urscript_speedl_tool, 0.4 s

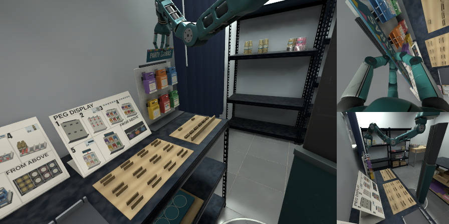R -46 -4 992, -23 96 18, -15 15 -98, 1, tips 0 -7 153, 10 6 153, -7 4 152. Base. Camera 462, -4 37 93, 99 11 0

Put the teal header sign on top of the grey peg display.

speedl(in_tool([-0.103, -0.059, 0.032, 0.01, -0.02, 0.00]), a=5)
rq_move(255)
set_thumb([0.000, 0.000, 0.000])
set_index([0.000, 0.000, 0.000])
set_middle([0.000, 0.000, 0.000])
set_base([0.000, 0.000, 0.000])
